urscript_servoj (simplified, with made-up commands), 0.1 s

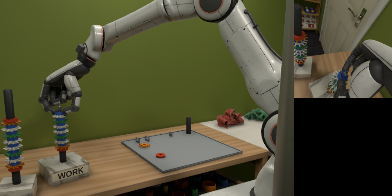R joints -30 26 81 16 52 -45, 604 442 212, -17 12 -98, 65 76 -2, 12, tips 24 42 155, 25 88 157, 9 62 95, -14 59 84, -30 58 76. Torso joints 460. Base. Camera -384 588 448, 89 -42 -19, -43 -90 -1
servoj([-0.5193, 0.4545, 1.4167, 0.2850, 0.9135, -0.7938])
rq_move(232)
set_thumb([0.024, 0.042, 0.155])
set_index([0.025, 0.088, 0.157])
set_middle([0.009, 0.062, 0.095])
set_ring([-0.014, 0.059, 0.084])
set_little([-0.030, 0.058, 0.076])
set_torso([0.460])
set_base([0.000, 0.000, 0.0000])

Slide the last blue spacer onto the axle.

servoj([-0.5182, 0.4544, 1.4123, 0.2819, 0.9186, -0.7932])
rq_move(229)
set_thumb([0.024, 0.041, 0.154])
set_index([0.025, 0.089, 0.156])
set_middle([0.009, 0.062, 0.094])
set_base([0.000, 0.000, -0.0001])
